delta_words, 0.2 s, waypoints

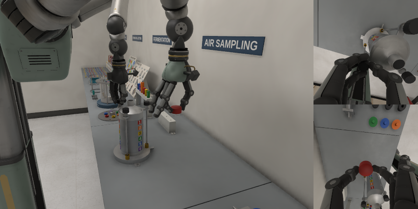R 66 215 615, 1 100 1, -86 1 -51, 28, tips 0 -24 145, 23 87 142, 0 22 146, -23 77 145. L -160 280 874, -1 100 1, 56 1 -83, 20, tips 0 15 144, 23 -2 142, 0 -23 147, -23 -2 141. Base. Camera 527, 1 32 95, 100 -2 0

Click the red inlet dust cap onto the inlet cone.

R right 0 close 15t500525490i500502498m500460478r500500500 L left 4 near 3 tipnear 1 cw 29 close 14t500481490i500500500m500527491r500501500 B500500500
